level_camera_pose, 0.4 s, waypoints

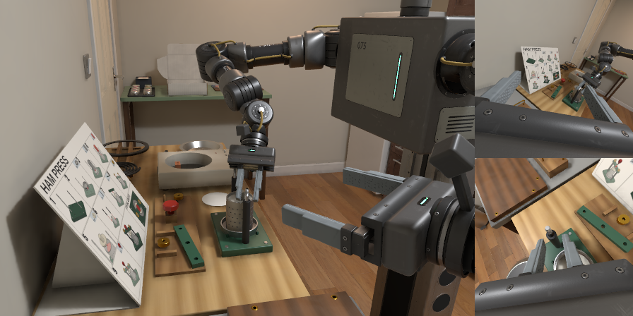R 30 389 813, -12 74 -66, -99 0 17, 30. L 104 186 394, -70 7 71, 71 -9 70, 110. Camera 1364, 1 34 94, 100 -2 0
R508597453488574434401500517030 L526546348430507571571491570110

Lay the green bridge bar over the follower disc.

R494592457503574433400500495037 L526546349
